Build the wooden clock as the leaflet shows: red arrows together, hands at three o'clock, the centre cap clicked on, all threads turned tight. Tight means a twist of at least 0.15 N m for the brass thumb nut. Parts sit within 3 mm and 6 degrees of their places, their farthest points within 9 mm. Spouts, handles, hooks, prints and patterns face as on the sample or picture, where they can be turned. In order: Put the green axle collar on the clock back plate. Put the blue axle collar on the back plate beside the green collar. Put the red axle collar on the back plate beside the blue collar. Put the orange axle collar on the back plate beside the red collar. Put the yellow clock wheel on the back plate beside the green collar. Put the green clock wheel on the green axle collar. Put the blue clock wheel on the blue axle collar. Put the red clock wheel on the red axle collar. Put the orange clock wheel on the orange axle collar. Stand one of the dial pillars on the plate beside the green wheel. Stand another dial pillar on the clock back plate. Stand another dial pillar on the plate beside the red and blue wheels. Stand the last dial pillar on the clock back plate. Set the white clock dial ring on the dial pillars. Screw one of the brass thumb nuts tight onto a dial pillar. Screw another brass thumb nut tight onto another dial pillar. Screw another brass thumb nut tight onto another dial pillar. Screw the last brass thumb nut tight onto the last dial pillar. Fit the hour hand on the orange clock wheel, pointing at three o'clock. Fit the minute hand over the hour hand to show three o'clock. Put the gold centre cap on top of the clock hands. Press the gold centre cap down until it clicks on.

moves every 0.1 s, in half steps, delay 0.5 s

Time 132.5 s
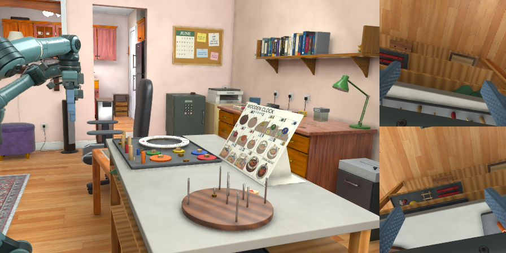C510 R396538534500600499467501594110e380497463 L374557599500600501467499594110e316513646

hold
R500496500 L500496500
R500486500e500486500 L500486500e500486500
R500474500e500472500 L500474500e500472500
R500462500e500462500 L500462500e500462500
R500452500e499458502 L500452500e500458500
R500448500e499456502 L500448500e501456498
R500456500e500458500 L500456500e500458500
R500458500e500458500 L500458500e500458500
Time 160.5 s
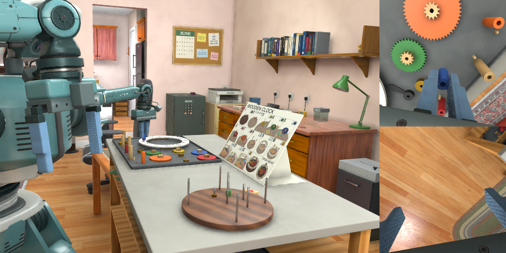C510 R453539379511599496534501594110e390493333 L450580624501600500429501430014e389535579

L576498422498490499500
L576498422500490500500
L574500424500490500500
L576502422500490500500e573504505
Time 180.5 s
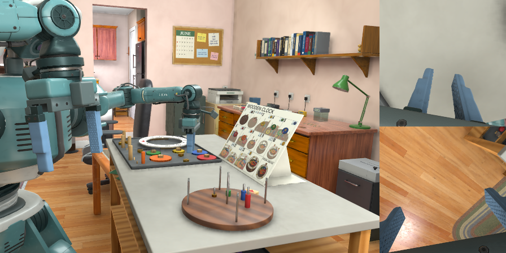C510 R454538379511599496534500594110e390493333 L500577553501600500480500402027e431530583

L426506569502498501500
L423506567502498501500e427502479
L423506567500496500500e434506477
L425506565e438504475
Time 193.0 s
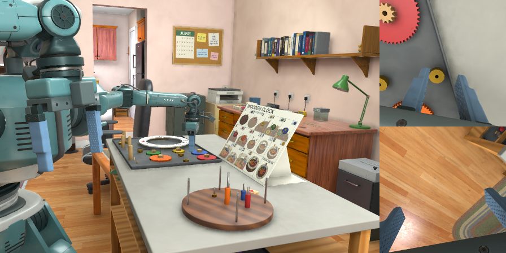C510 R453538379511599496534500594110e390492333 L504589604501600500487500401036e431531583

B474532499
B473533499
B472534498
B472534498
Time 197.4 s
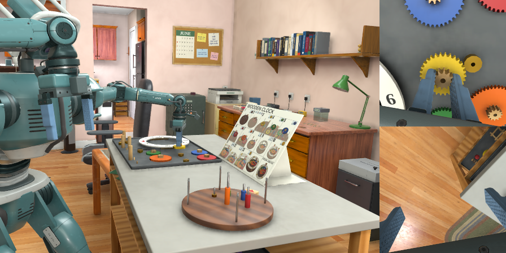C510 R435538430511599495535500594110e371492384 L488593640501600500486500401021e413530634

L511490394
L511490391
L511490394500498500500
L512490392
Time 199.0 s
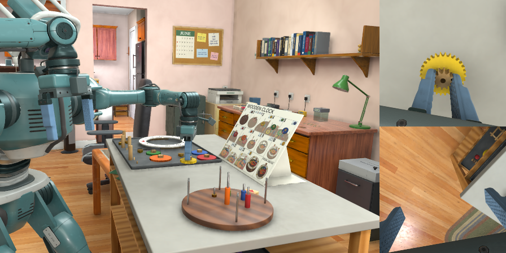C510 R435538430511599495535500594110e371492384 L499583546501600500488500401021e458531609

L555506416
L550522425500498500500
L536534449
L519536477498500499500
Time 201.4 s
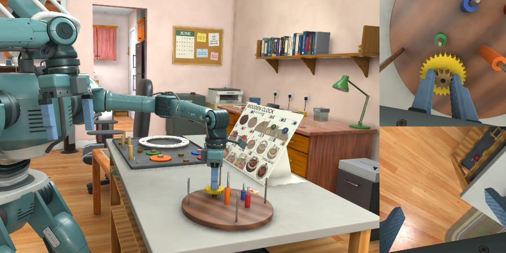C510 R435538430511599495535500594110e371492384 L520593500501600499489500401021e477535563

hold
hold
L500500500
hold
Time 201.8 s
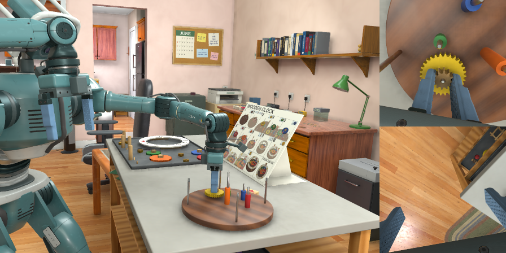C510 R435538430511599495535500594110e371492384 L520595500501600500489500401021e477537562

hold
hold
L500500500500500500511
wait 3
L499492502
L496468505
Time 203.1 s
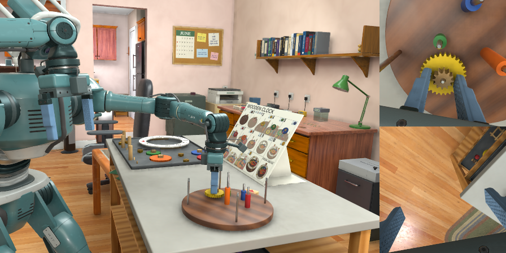C510 R435538430511599495535500594110e371492385 L520595500501600500489500401032e477537562

L436502582502496501500
L444502589
L450502594500498503500
L453504596500498503500
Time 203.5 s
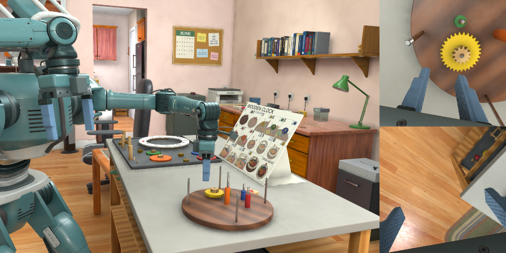C510 R435538430511599495535500594110e371492384 L512587509501600499490500400036e475533575

L456504596500496500500
L459502598
L461502597502498501500
L461502600
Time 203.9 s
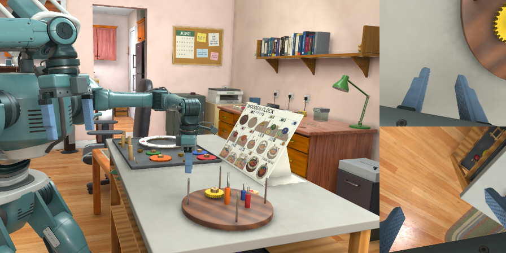C510 R435538430511599496535500594110e371492384 L498587526502600500492500400036e467533596

L462502598500498503500
L462502598500496503500
L464502599500496500500
L467502599
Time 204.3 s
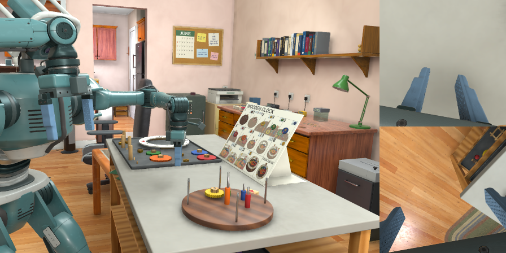C510 R435538430511599496535500594110e371492384 L488587548502600499494499400036e452533615

L465502600502498501500e405496529
L467502599502496501500e407500520
L467502599e410500513
L465502600502498501500
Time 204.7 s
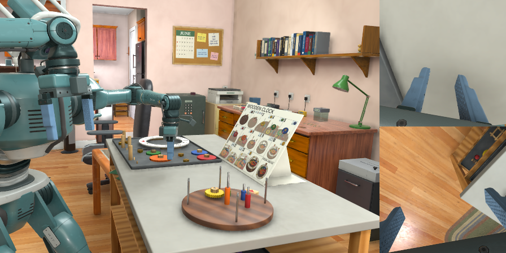C510 R435538430511599496535500594110e371492384 L480588569501600499496499400036e432532628

L465502598502496501500
L467502599
L465502600500498500500e438496494
L467500599500498500500e444502493
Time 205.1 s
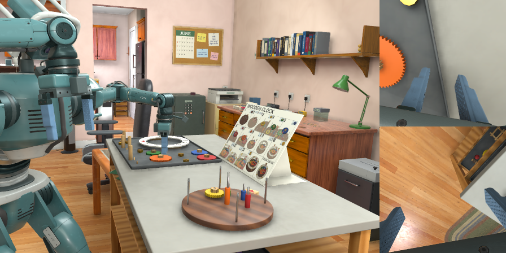C510 R435538430511599495535500594110e371492384 L473589591501600499499499400036e410530634

L469500596500496500500e457500493
L471502587e471502495
L477502566
L487500541
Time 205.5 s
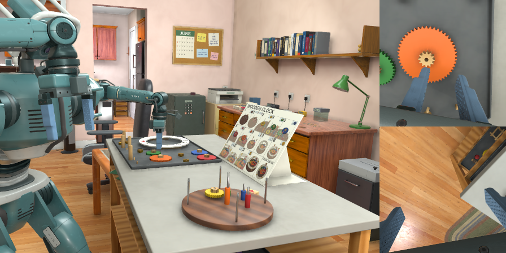C510 R435538430511599495535500594110e371492384 L465589613501600500501500400036e393529635

L495500519
hold
hold
hold
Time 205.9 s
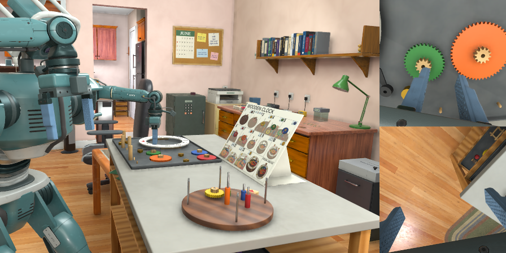C510 R435538430511599495535500594110e371492384 L459589634501600499503499400036e383529633

hold
L498520499
L498540499
L500546500
L500542500
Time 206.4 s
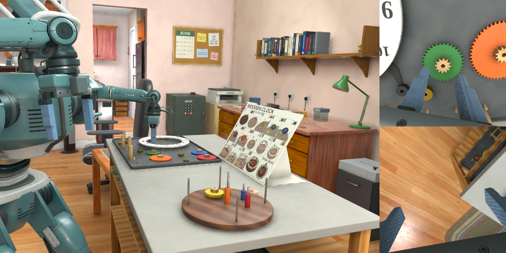C510 R435538430511599495535500594110e371492384 L457590640501600499503499400036e382529633

L500534500
L500522500
L500510500
L500502500
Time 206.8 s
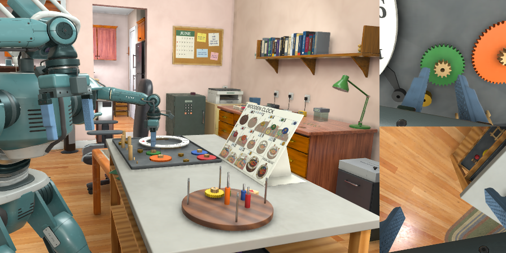C510 R435538430511599495535500594110e371492384 L457595639501600499503499400036e382529633

hold
L500500500500498500464
Le500506500
hold
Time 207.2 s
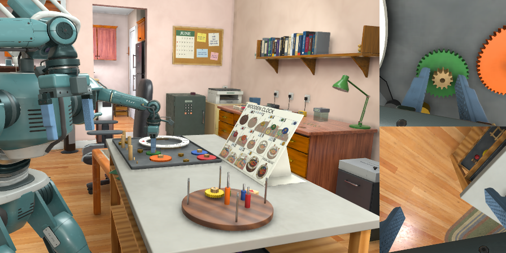C510 R435538430511599495535500594110e371492384 L457602639501600499503499400036e383530633

hold
hold
hold
hold
hold
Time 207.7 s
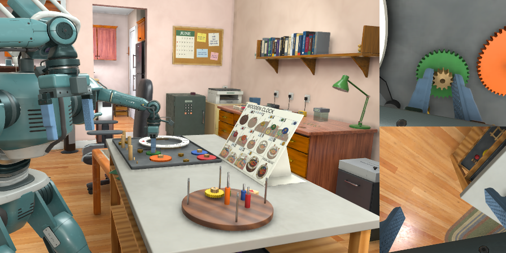C510 R435538430511599495535500594110e371492384 L457602639501600499504499400022e383530633

L507472495
L517446485500498500500
L539446465500492500500e529498505
L564460446500488500500e559504509
L576468438500486500500e575506509
L575472435500486500500
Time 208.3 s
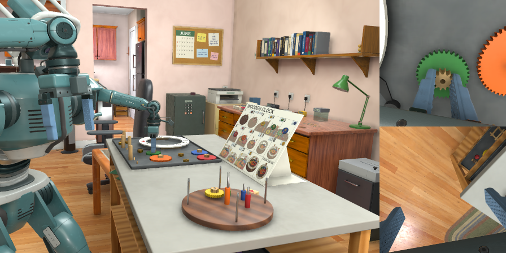C510 R435538430511599495535500594110e371492385 L457601639501600499504499400020e383530633

L572474430500488500500
L566476425500490500500
L561476421500492500500
L556474417498494499500
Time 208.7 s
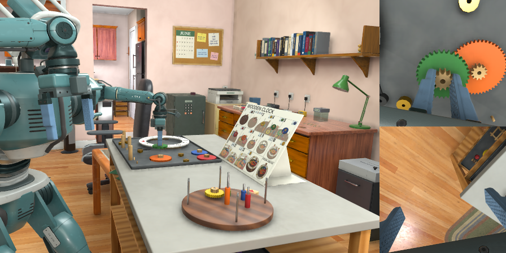C510 R435538430511599495535501594110e371492385 L468590631501600500510499401020e390530635

L551474415498494499500
L549474414
L547474412500498500500
L546474411500498500500
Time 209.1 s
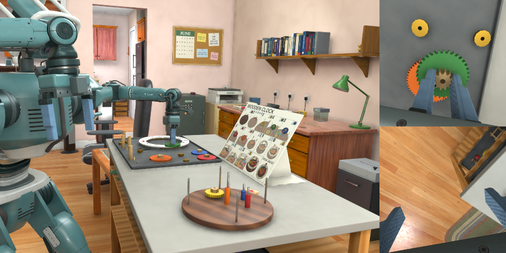C510 R435538430511599495535500594110e371492384 L482584615501600500519500402020e407530635

L544474410500498500500
L541474410500498500500
L540474409
L540474409
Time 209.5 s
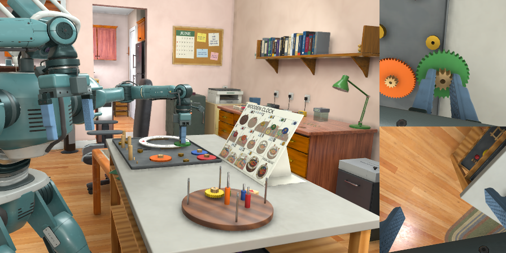C510 R435538430511599495535500594110e371492384 L492579598501600500522499403020e424530631

Re499500502 L540474406e568488441
L537476409
L538474408
L537478406
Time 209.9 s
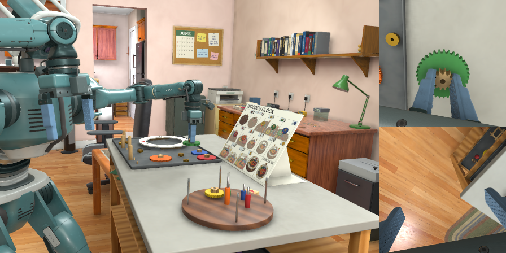C510 R435538430511599495535501594110e371492384 L503573576500600500524500403020e442531623

L537482406
L537484406
L537488406
L538494405
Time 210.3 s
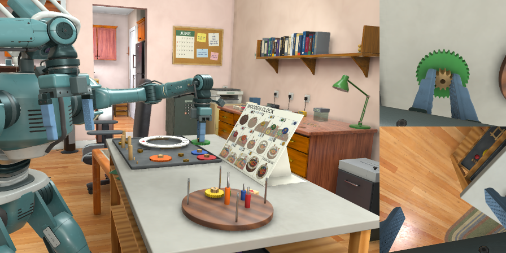C510 R435538430511599495535501594110e371492385 L511567556501600500524500403020e457529610

L537506406
L536516408
L533534414
L531550423
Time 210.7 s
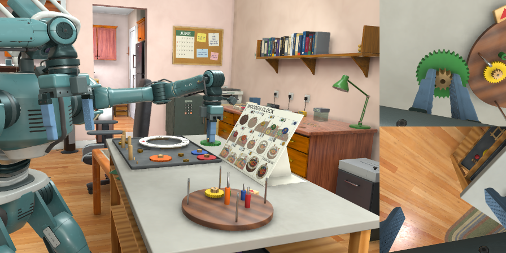C510 R435538430511599495535501594110e371492385 L520563535500600500524500403020e469526592

L525570440
L516580461
L508568483
L504548495
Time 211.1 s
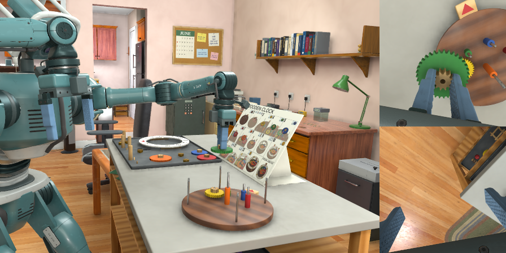C510 R435538430511599495535501594110e371492385 L528564514501600500524500403020e476525570

L501524498
hold
hold
hold
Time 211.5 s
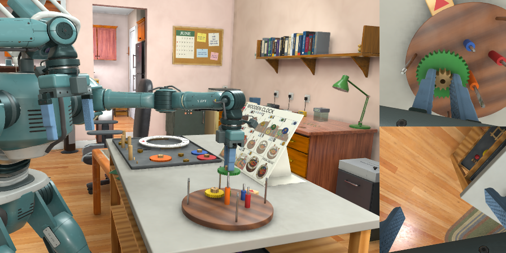C510 R435538430511599495535501594110e371492385 L532579502501600500524500403020e477530555

L500502500500498500500
L500508500
L499512502
L499512502
L500510500
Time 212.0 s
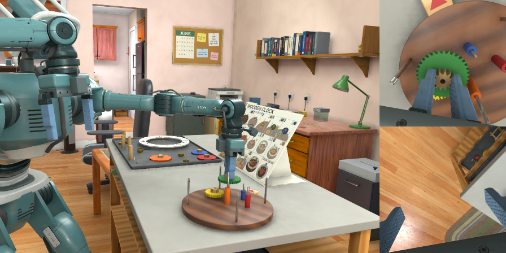C510 R435538430511599495535500594110e371492385 L532584502501600500524500403020e477533554

L500510500
L500512500
L500512500
L500512500
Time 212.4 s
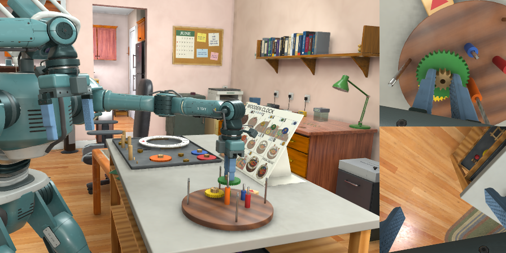C510 R435538430511599495535500594110e371492385 L532585502501600500525500403020e477534554

L500510500
L500510500
L500510500
L500512500
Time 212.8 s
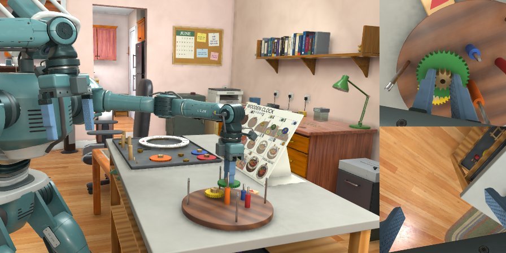C510 R435538430511599495535500594110e371492385 L532588502501600500525500403020e477535554

L500512500
L500510500
hold
L500504500
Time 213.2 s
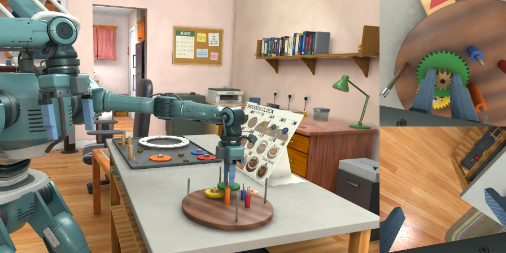C510 R435538430511599495535500594110e371492385 L532590502501600500525500403020e477536554

hold
hold
L500504500500500500511
hold
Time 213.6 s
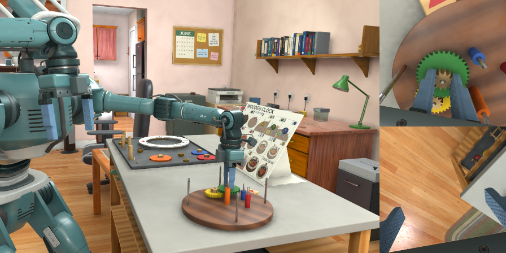C510 R435538430511599495535500594110e371492385 L532592502501600500525499403020e477537554

hold
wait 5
L502494501
L502470507
L505448519500500500504
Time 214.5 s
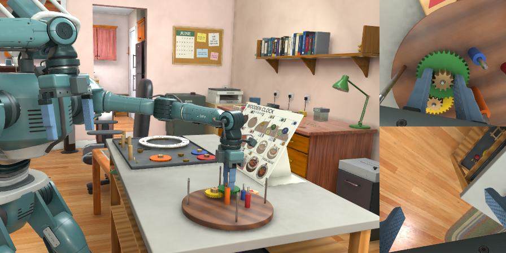C510 R435538430511599495535500594110e371492385 L532593502501600500525499403031e477537554

L513454551
L522474582500498500500
L525490597
L521496599499498502500
L513498598
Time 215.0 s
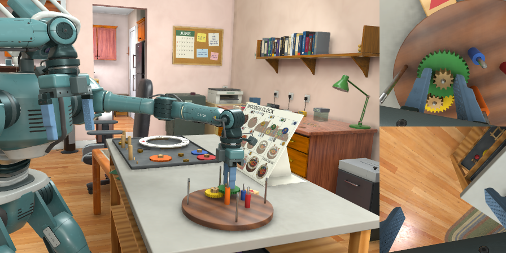C510 R435538430511599495535500594110e371492385 L533590503501600500525499403031e477536555

L507500600502496501500
L500500602
L494500603501498498500
L488500601500498500500
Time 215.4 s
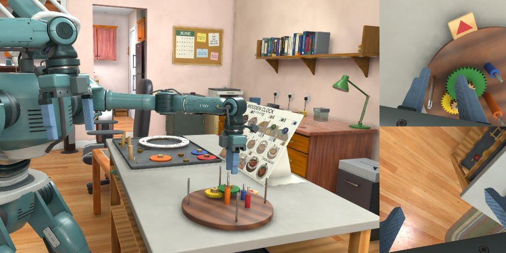C510 R435538430511599495535500594110e371492385 L537583519501600500526499403035e477533565

L484500600500498500500
L482500599500496500500
L481498600
L478498598500498500500
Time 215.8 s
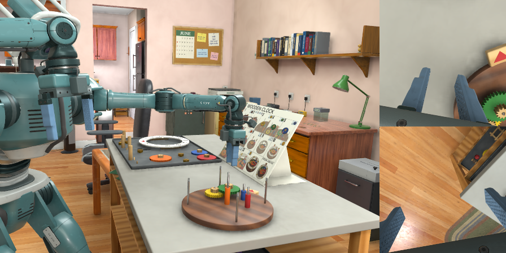C510 R435538430511599495535500594110e371492385 L539583541500600500528500404035e474533580

L477500599
L476500596502496501500
L476500596
L474500600500498500500
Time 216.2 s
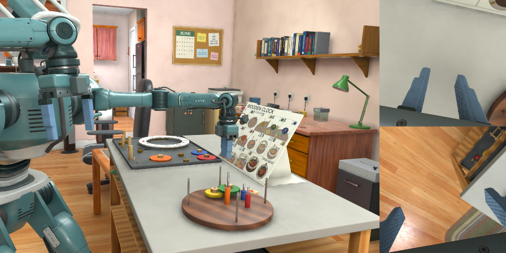C510 R435538430511599495535500594110e371492385 L535583563501600500530499405035e467533596

L472500598500498500500
L472500598500496500500
L472500595
L472502595500498500500
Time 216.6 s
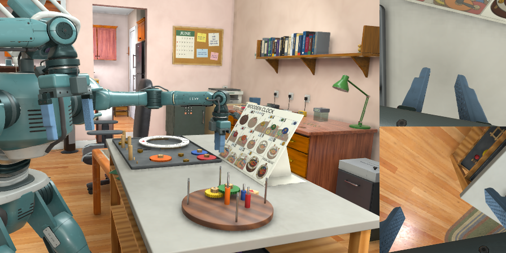C510 R435538430511599495535500594110e371492385 L531583585501600500532500405035e459533608

L473504597500498500500
L473506597502496501500
L473508597
L474512592500498500500
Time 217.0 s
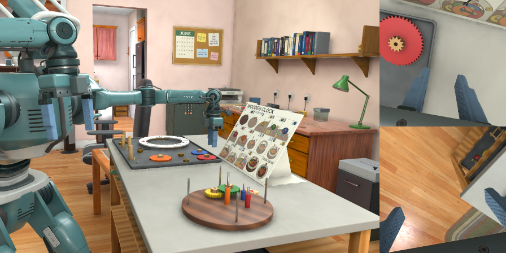C510 R435538430511599495535500594110e371492385 L525583607501600500534500406035e450533617

L476516584
L482520560501498498500
L490520535
L496512515
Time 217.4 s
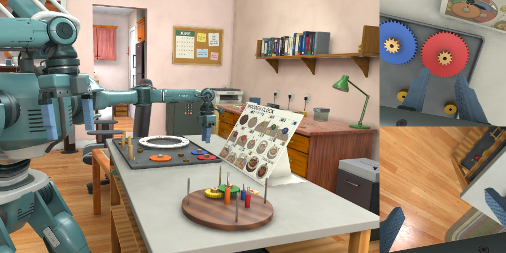C510 R435538430511599495535500594110e371492385 L519584628501600500536500407035e444533621

L500504503
hold
L500500500
L500504500
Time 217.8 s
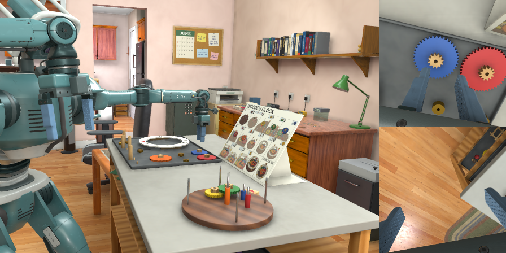C510 R435538430511599495535500594110e371492385 L514588646501600500537499407035e442533622

L500522500
L500540500
L500546500
L500540500
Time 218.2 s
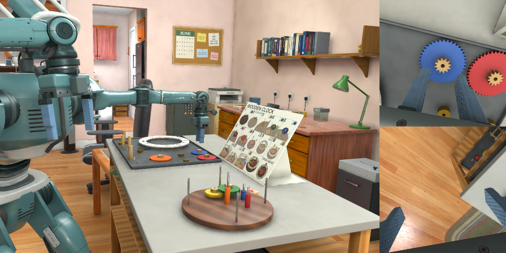C510 R435538430511599495535500594110e371492385 L514589648501600500537500407035e442533622

L500530500
L500520500
L500510500
hold
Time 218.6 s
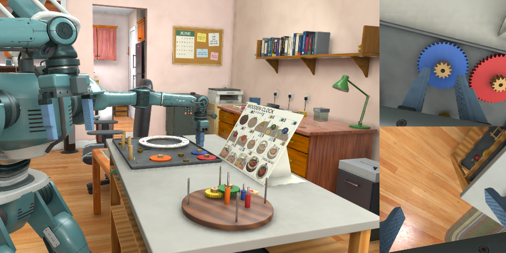C510 R435538430511599495535500594110e371492385 L514595648501600500537500407035e443534622

hold
L500500500500500500465
hold
hold
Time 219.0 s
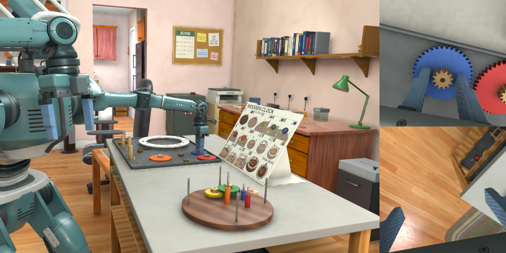C510 R435538430511599495535500594110e371492385 L514601648501600500537500407035e443536622

hold
hold
hold
hold
hold
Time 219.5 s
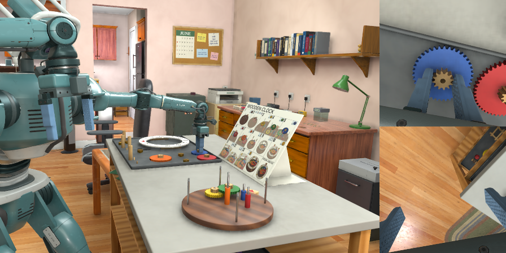C510 R435538430511599495535500594110e371492385 L514601648501600500537500407023e444536622

L502476491
L505454478
L509456448
L514470422499498502500
L517480409
L518484404e507492498
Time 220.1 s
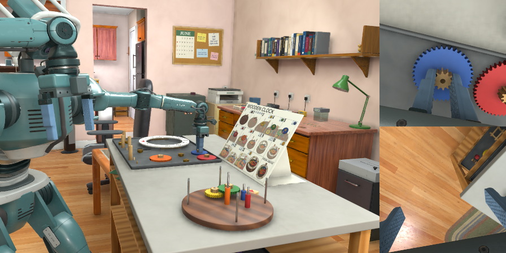C510 R435538430511599495535500594110e371492385 L514601648501600500537500407020e444536622

L518486404e512492494
L518488404500498500500
L517488403
L517488406
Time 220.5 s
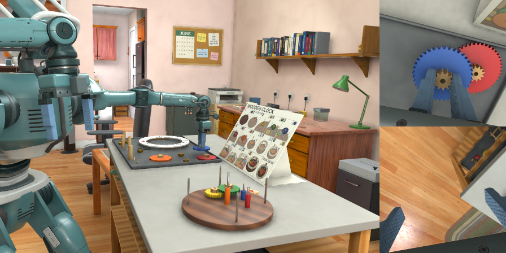C510 R435538430511599495535500594110e371492385 L516592635501600500538500407020e441534623

L518490404
L517490406
L517490406500498500500
L518490404
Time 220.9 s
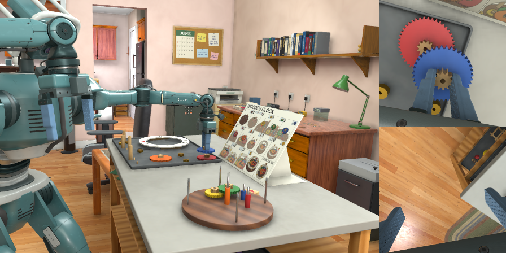C510 R435538430511599495535500594110e371492385 L520589613501600500539500408020e444533621

L518492404
L515494404e537492460
L516498407e539492455
L515500414498498499500e538502453
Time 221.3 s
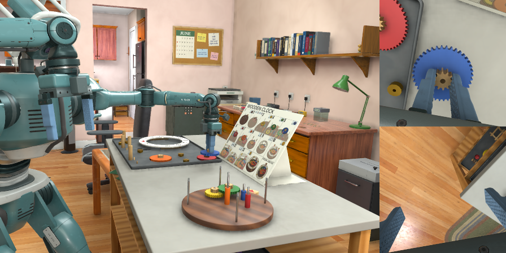C510 R435538430511599495535500594110e371492385 L523587592501600500539500408020e450533617

L511506435
L507510459
L503508484
L501502496
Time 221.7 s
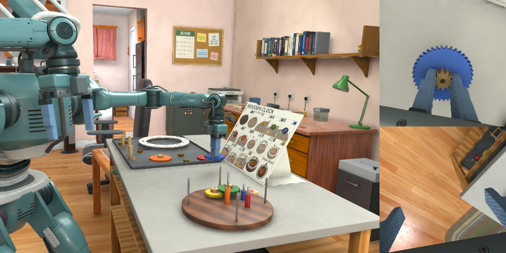C510 R435538430511599495535501594110e371492385 L526585571501600500540500408020e459533608

L500500500
hold
hold
B504495500
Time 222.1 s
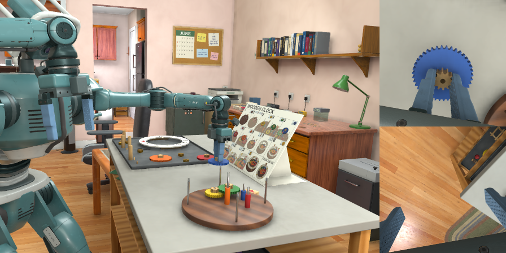C510 R435538430511599495535500594110e371492385 L529586559501600500540499409020e465534600

B509488500
B515480500
B520474501
B523471501
B523470501
B521473500
